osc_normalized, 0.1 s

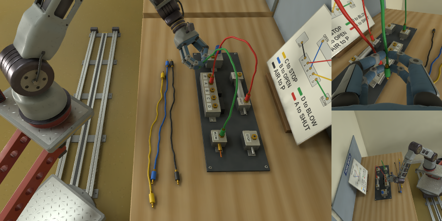R 730 -356 136, -26 -81 -52, -93 35 -7, 2, tips 19 -9 143, 18 9 143, -18 13 143, -18 -12 143. Base. Camera 18 -694 828, 51 36 -78, 58 -82 0

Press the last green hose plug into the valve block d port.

[-0.091, -0.111, 0.025, -0.174, 0.077, 0.116, 1.00, 0.000, 0.000, 0.000, 0.000, 0.000, 0.000, 0.000, 0.000, 0.000, 0.000, 0.000, 0.000, 0.000, 0.000, 0.000]
